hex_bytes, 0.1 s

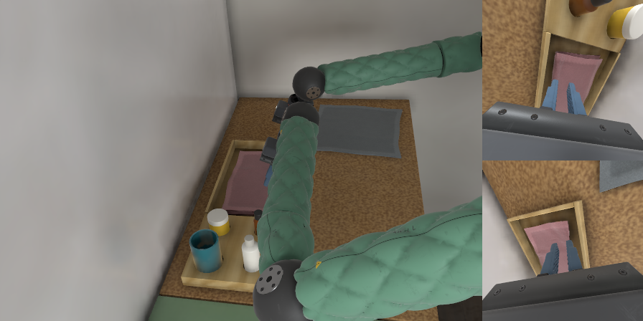R 41 797 1147, -37 93 8, 91 38 -19, 16. L 2 797 972, -37 93 8, -91 -38 19, 19. Base. Camera 875, -6 59 80, 99 10 0

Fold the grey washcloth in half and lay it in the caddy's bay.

8E88AD7D17B37FB80BD0171475E7D4852803809CB1800800800
